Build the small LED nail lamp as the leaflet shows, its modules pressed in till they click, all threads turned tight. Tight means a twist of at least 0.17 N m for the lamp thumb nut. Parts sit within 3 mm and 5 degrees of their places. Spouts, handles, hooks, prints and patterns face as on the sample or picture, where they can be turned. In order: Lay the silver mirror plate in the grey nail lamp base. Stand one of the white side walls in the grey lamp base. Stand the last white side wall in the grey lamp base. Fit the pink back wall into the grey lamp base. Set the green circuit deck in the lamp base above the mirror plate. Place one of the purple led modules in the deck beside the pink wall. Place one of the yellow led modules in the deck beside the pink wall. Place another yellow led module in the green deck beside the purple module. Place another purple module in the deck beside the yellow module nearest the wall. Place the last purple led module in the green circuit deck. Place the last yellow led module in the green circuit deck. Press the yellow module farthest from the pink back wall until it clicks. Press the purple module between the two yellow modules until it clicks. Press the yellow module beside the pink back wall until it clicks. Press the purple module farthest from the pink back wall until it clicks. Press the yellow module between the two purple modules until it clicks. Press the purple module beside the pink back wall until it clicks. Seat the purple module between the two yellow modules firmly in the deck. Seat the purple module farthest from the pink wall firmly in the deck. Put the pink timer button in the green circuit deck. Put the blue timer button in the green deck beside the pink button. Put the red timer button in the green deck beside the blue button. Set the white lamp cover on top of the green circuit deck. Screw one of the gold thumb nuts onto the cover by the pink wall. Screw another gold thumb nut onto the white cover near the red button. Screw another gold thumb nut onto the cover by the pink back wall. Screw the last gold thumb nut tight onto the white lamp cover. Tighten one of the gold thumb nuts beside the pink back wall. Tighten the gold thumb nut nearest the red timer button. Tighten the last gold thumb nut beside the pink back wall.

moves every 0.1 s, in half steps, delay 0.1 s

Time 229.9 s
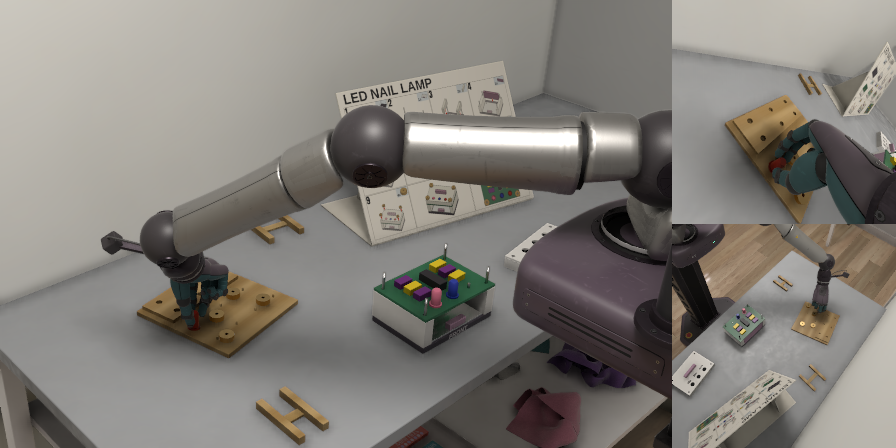C529 R450712550500600500522500598013t515534625i524561626m506563625r490540566l478539559e517611498

Rt500503500m500495500
Rt501503499i499498499m500499500
Rt501508497i499496499m500498499r500500499l500500499
Rt502513496i498495498m500497498r500500497l501500497
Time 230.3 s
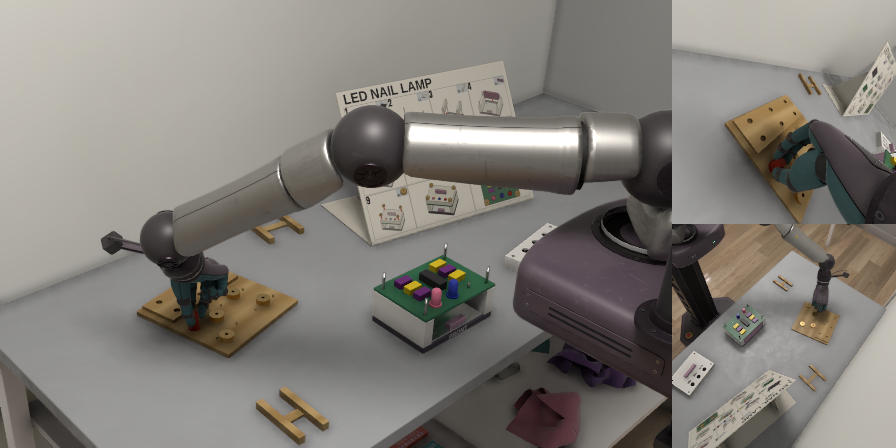C529 R450712550500600500522500598010t514534625i524558626m506559626r490540566l478539559e517611498

Rt501514496i499493498m500495498
Rr500500497l501501497
Rm500495498r500500497l501501497
Rm500494497
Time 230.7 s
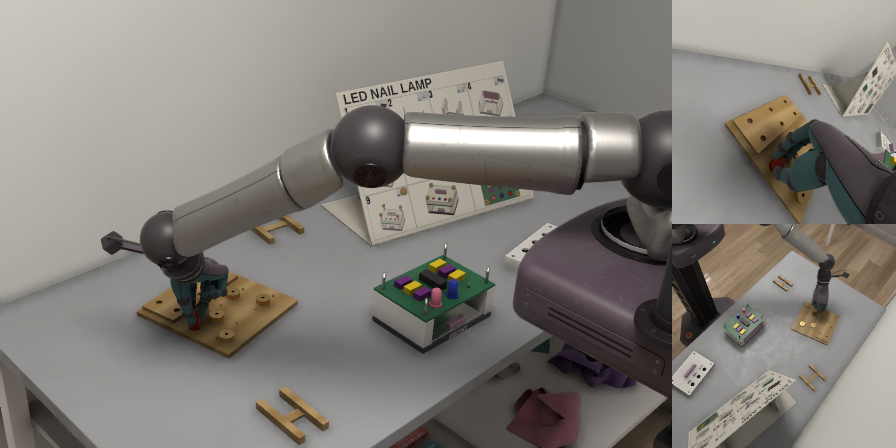C529 R450712550500600500522500598007t514537625i525558626m506560625r490540562l479539556e517611498

Rt502512496r500500497l500500498
Rr500500497l500500498
hold
hold
